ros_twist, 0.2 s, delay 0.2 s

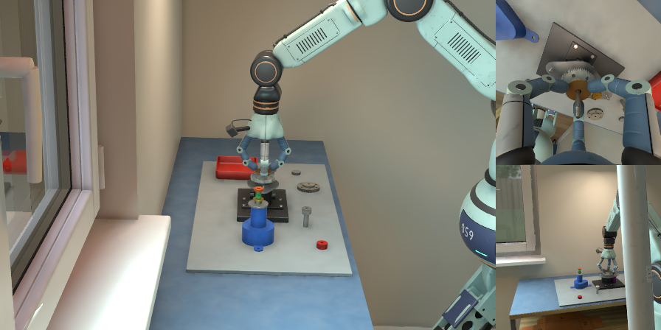R 499 -229 103, 0 0 -100, -35 -94 0, 32, tips 0 -25 133, 22 11 133, -20 12 133. Base. Camera 1174 1484 781, -33 -88 -34, -94 34 3

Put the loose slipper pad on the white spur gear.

twist: {linear: {x: 0.000, y: 0.000, z: -0.002}, angular: {x: 0.00, y: 0.00, z: 0.04}}
gripper: {position: 0.038}
thumb: {thumb_x: 0.000, thumb_y: -0.025, thumb_z: 0.005}
index: {index_x: 0.020, index_y: 0.015, index_z: 0.005}
middle: {middle_x: -0.020, middle_y: 0.015, middle_z: 0.005}
cmd_vel: {linear: {x: 0.000, y: 0.000}, angular: {z: 0.00}}
